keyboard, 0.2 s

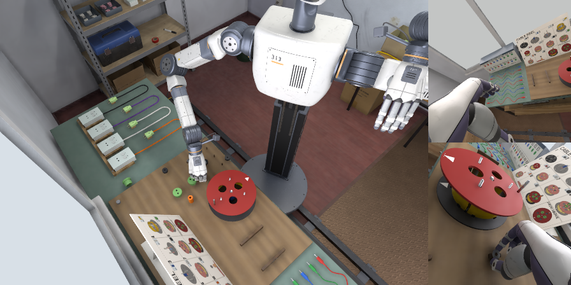R -127 1150 634, 0 100 -1, 15 -1 -99, 6, tips 15 32 124, 15 61 126, 7 44 70, -10 40 63, -21 40 57. L 422 609 523, 0 100 0, 46 0 89, 96, tips 15 12 123, 21 -106 124, 4 -106 125, -13 -107 122, -28 -104 102. Base. Camera 1177, -5 81 58, 100 7 0

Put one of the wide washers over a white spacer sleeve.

R> r1 x6 thumb 0 1 0 index 1 -1 0 little 0 0 -1
